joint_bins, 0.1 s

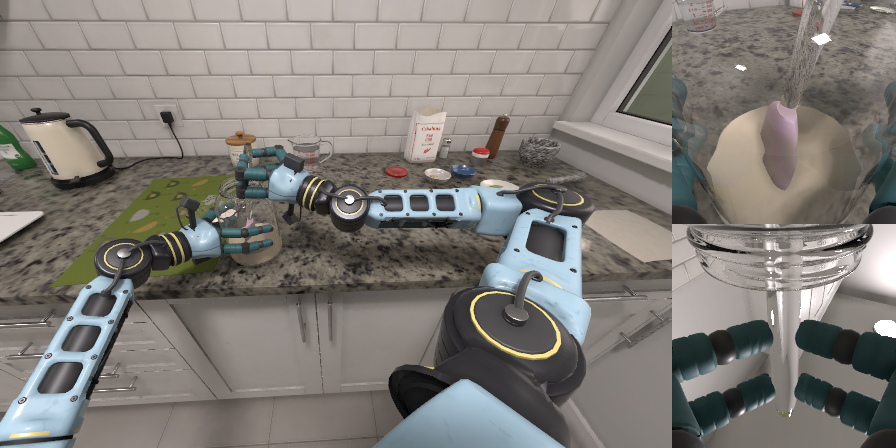R joints 83 95 -85 136 -35 -26 32, 528 -265 1146, 92 32 23, -32 95 0, 9, tips 19 -12 109, 19 13 109, -19 13 109, -19 -12 109. L joints 59 -12 -44 55 -88 50 -147, 548 -253 997, 7 -98 -21, -100 -7 0, 112, tips 18 71 128, 19 -69 129, -19 -67 130, -19 69 130. Torso joints 613. Camera 111 -66 1327, 53 -59 -61, -74 -67 0

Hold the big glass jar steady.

128 127 128 127 128 128 128 0 128 128 128 128 128 128 128 128 128 128 128 128 128 128 128 128 128 128 128 250 128 128 128 128 128 128 128 128 128 128 128 128 128
